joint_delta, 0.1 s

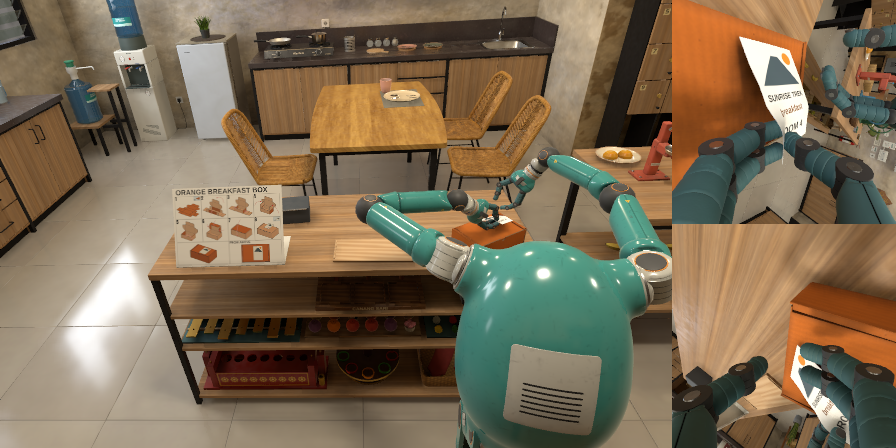R joints 121 31 -81 42 -54 70 -21, 665 62 947, 2 56 -83, -58 -67 -47, 29, tips 0 -23 146, 12 22 147, -12 22 147. L joints 91 80 -63 126 -116 38 34, 542 87 937, 53 -60 -60, 41 -44 80, 0, tips 0 6 145, 12 -6 146, -12 -6 146. Torso joints 387. Base. Camera -889 245 1813, 80 25 -54, 26 -96 -6

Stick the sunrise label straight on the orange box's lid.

R500500500500500500500499t500500500i500500500m500500500 L498499500500497499501500t500487493i500511495m500512494 B500500500
